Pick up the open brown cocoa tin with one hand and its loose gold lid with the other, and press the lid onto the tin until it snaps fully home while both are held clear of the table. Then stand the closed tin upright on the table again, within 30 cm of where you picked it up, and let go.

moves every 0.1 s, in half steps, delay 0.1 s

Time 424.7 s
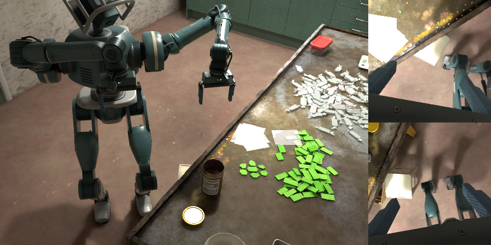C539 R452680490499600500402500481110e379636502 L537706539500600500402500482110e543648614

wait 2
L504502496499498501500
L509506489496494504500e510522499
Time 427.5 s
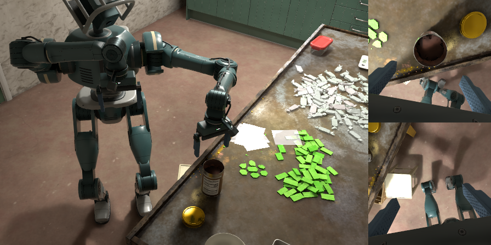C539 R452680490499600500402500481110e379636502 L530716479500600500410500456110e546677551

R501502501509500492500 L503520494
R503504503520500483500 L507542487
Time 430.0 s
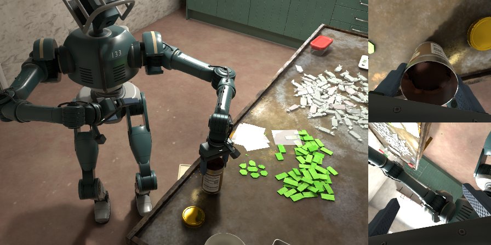C539 R456683493558537572432571518110e359678488 L533735474499600500411500455076e544684549

R503498500531500475500 L480428505500506500500e499474496
R503498500531500475500 L467432509500508500500e499478496
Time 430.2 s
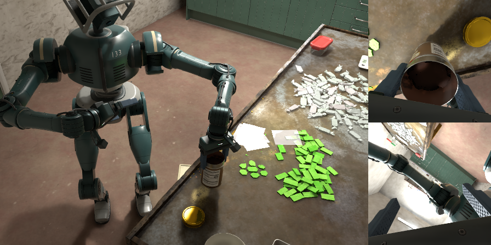C539 R457683493561523576439574527110e358684488 L532727475499600500410500456076e544681548

R503498500530500474500 L460436514500510500500e499476499
R503498500530500474500 L455440513500514500500
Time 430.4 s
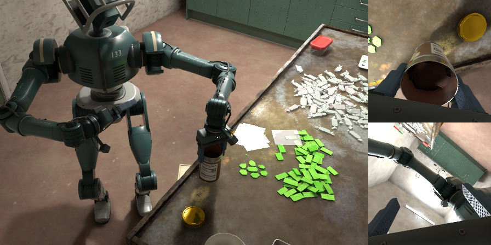C539 R457683493563508578446576535110e358691489 L529720475499600500409500458076e544679548

R504498499531500475500 L452444513500514500500
R503498497531500475500 L450444515500514500500
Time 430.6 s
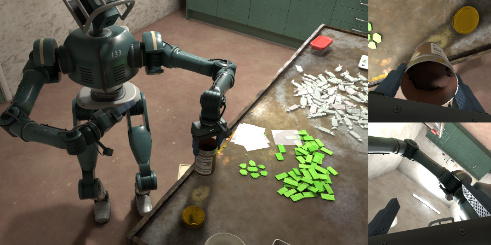C539 R457682493563494578453577544110e359697490 L524714477500600500407500463076e544676548

R503498497531500475500 L450444515500514500500e493468493
R503500497529500475500 L450444515500514500500e493456496
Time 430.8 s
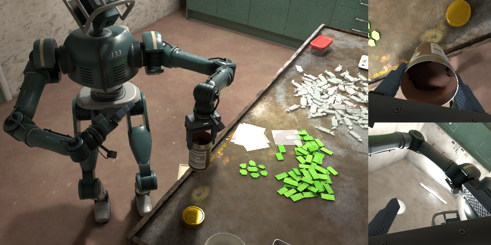C539 R458682493562479576460575553110e361703492 L519708478500600500405500468076e543674547

R503500497529500475500 L450444515500514500500e492450497
R503498497531500475500 L449444516500514500500e489446497
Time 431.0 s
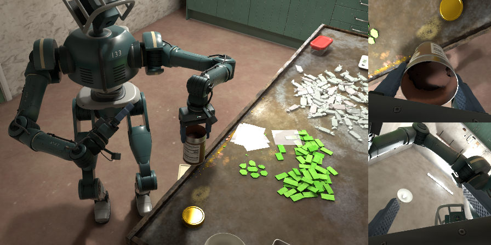C539 R458682493559465573467572561110e363709494 L514703480500600500404500472076e542670546

R503500497531500475500 L450444515500514500500e485444496
R503500494531500475500 L450444515500514500500e483448497
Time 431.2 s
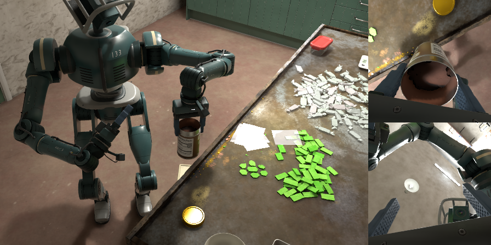C539 R458682492555452568474567569110e365714496 L508697482500600500403500477076e541664546

R503500494531500475500 L450444515500514500500e482450495
R503502494530500474500 L452446513500514500500e480452497
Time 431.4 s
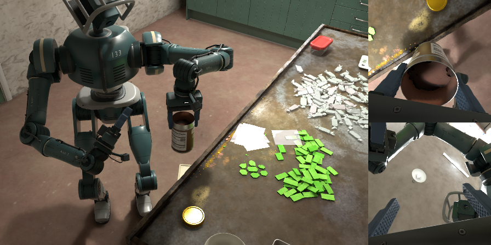C539 R459682492550440562480561577110e368719499 L503691483500600500402500483076e539659545

R503502494530498474500 L455450513500514500500e479452498
R504502493531498475500 L459456512500512500500e480456503
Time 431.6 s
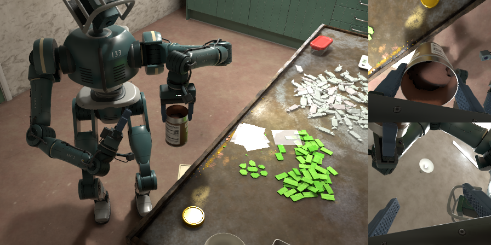C539 R459682491544429554485554583110e372724503 L498685485500600500401500488076e537653545

R504502493530500476500 L466460511499508501500e483466500
R502504493530500476500 L474468508499506501500e487478498
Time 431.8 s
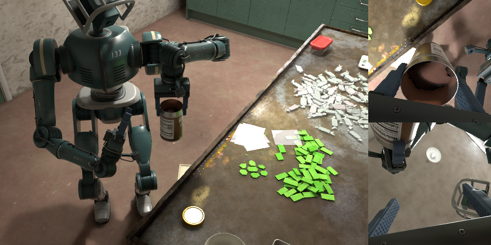C539 R460682490537419546489545589110e376728506 L494681486500600500400500492076e535649545

R502504493531500475500 L482478507500506500500e489480500
R502504493531500475500 L489488503
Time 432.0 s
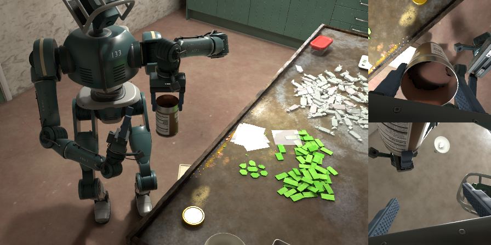C539 R460682490529412536493536593110e380731510 L491677487500600500400500494076e534646545

R502504493530500474500
R502506493530500474500
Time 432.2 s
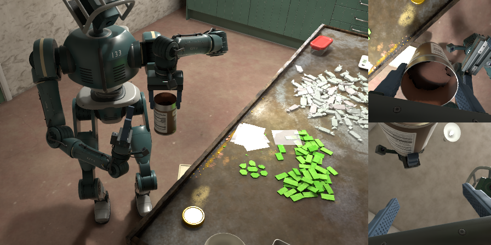C539 R460683489521406525496525597110e385734515 L489676487500600500400500496076e533644544

R502508493530500476500
R502506493526500481500e532506527
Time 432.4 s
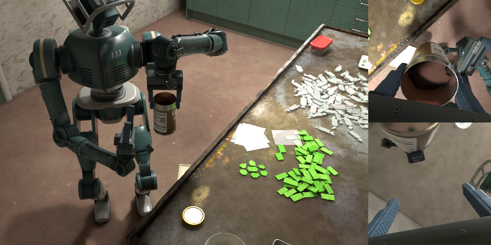C539 R460683488512402515498514599110e390735519 L489676487500600500400500496076e532644544

R500504494520500483500
R500504497510500490500
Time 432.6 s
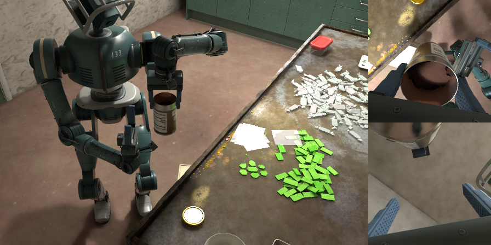C539 R460684487504400505499505600110e393736523 L489676487500600500400500496076e532644544

hold
hold
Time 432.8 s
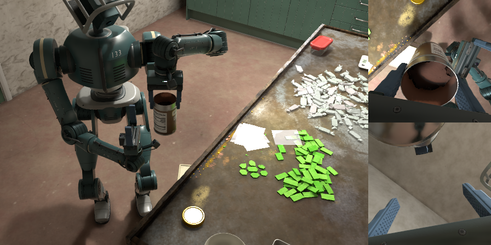C539 R460684487500400500499500600110e395736524 L489676487500600500400500496076e533644544

hold
hold
hold
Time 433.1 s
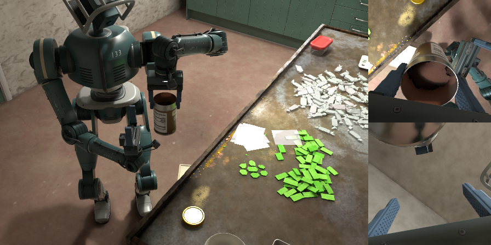C539 R460685487500400500499500600110e395736524 L489676487500600500400500496076e533644544

L475498500
L446500499
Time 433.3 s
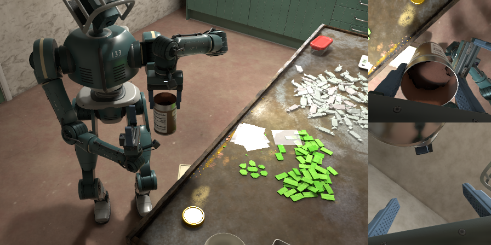C539 R460685487500400500499500600110e395736524 L489676487500600500400500496076e533644544

L421502499
L412504499
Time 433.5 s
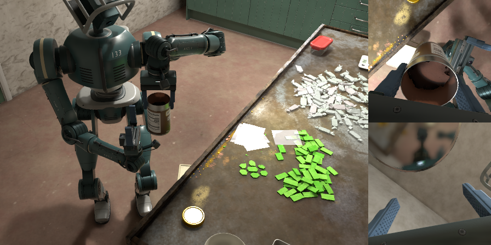C539 R460685487500400500499500600110e395736524 L482676487500600500400500496076e530644542

L414504500e455482468
R500498500500500500486 L424504499e457482473
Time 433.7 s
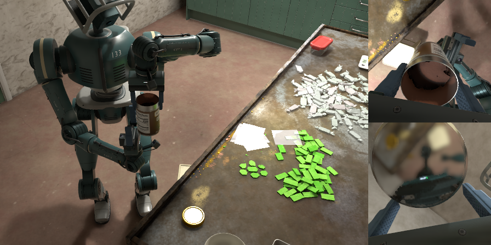C539 R460685487500400500499500600110e395736524 L472677487500600500400500496076e526642538

L441506499e465488478
L458512499
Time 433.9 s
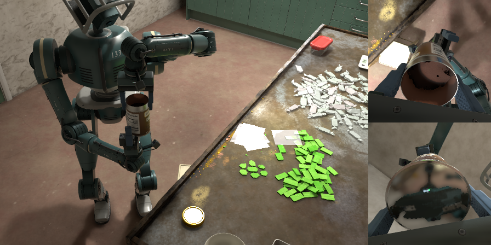C539 R460684487500400500499500600104e395736524 L465678487500600500400500496076e521640535

L477520500
L492522500
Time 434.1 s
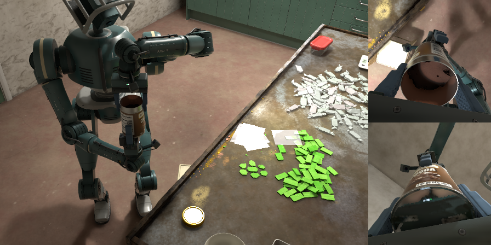C539 R460684487500400500499500600096e395736524 L461679487500600500400500496076e519640534

L500516500
hold
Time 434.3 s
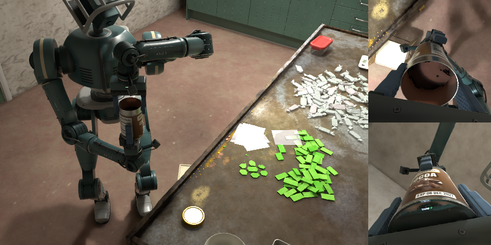C539 R460684487500400500499500600096e395736524 L460682487500600500400500496076e519641533

hold
R500500500500500500460
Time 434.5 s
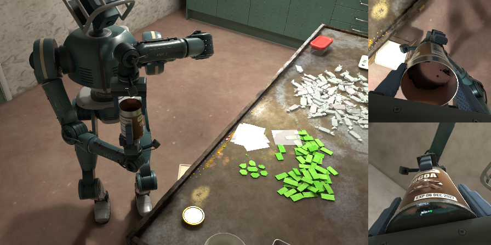C539 R460684487500400500499500600096e395736524 L461683487500600500400500496076e519641533

R500500500500500500460
R500500500500500500460
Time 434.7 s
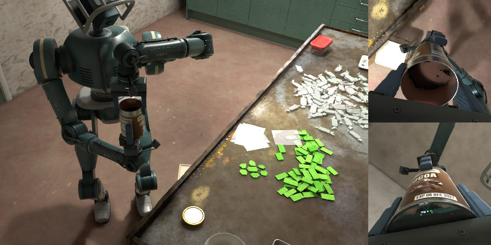C539 R460684487500400500499500600087e395736524 L461682487500600500400500496076e519641533

R500500500500500500460
R499500496503500500460
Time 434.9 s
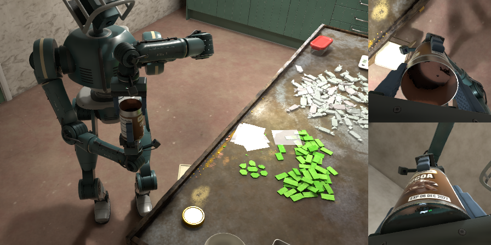C539 R460684487500400501499501600076e395736524 L461682486500600499400500496076e519641533

R499500496503500500490
R499500496503500500490
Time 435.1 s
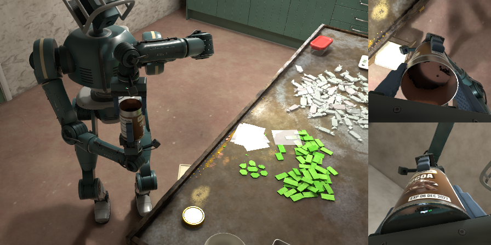C539 R460684488500400501498501600076e395736524 L461682486500600499400500496076e519641533

R499502496501500499490
hold
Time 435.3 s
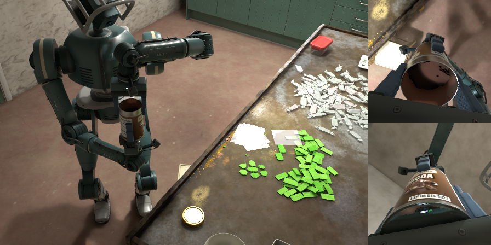C539 R460684488500400501498501600076e395736524 L461682486500600499400500496076e519641533

hold
R499500496
hold
hold
L500498500500500500500
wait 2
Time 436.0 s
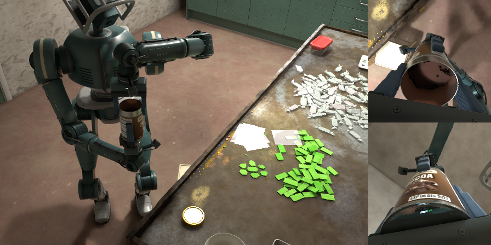C539 R460684487500400501498501600076e395736524 L461682486500600499400500496076e519641533

hold
L500498500
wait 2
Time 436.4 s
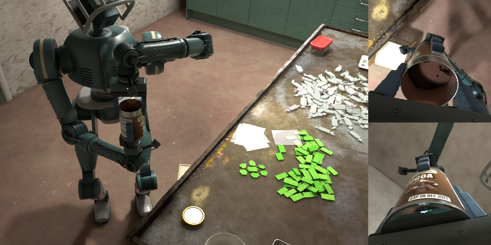C539 R460684487500400501498501600076e395736524 L461683486500600499400500496076e519641533

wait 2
L501500501500500500514
hold
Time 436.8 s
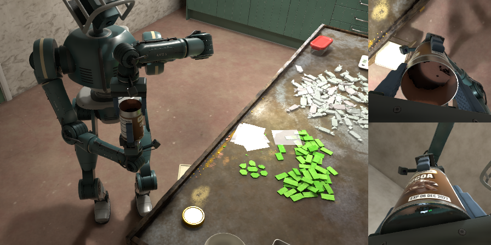C539 R460684487500400501498501600076e395736524 L461683486500600499400500496076e519641532

hold
R501496501500500500500
